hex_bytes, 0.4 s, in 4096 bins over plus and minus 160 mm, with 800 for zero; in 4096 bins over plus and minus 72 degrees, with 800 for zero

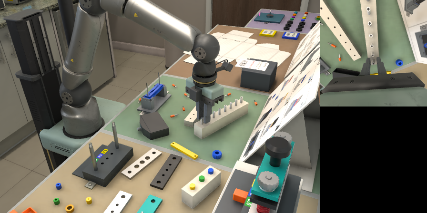R 101 557 804, 0 100 0, 62 0 -79, 18. Camera 623, -3 54 84, 100 6 0

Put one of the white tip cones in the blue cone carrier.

8017FD83C800800800D57
